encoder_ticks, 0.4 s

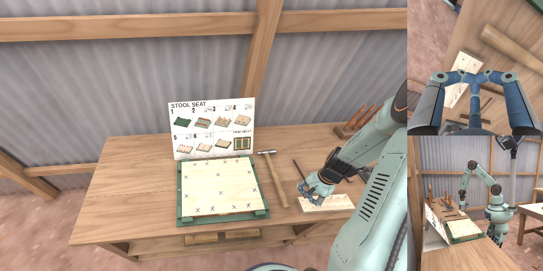R joints 37 37 122 10 18 -45, 315 -252 852, 0 0 -100, 100 -3 0, 0, tips 0 -6 132, 5 3 132, -6 3 131. Torso joints 313. Base. Head -5 48. Camera 48 203 1564, 67 -6 -74, -9 -100 0
2474,2464,3439,2162,2248,1533,0,0,-6,132,5,3,132,-6,3,131,313,0,0,2048,1992,2595

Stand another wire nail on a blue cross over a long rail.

2403,2358,3463,2115,2324,1472,16,0,11,116,-16,-10,108,16,-9,108,313,0,0,2048,1992,2595
